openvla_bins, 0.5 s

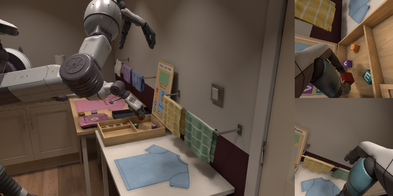R -52 -249 1168, 2 95 31, 99 -6 12, 119, tips 21 -14 152, 30 130 154, 6 130 155. L -47 124 1718, 33 69 64, -78 -19 60, 12, tips 22 -36 153, 24 -81 155, 9 -56 79. Base. Camera 1543, -1 -95 -31

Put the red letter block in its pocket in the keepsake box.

128 128 128 128 128 128 255 128 128 128 128 128 128 128 128 128 103 128 127 127 70 108 0 128 128 128 128 128 128 128 128 128 128 128 128
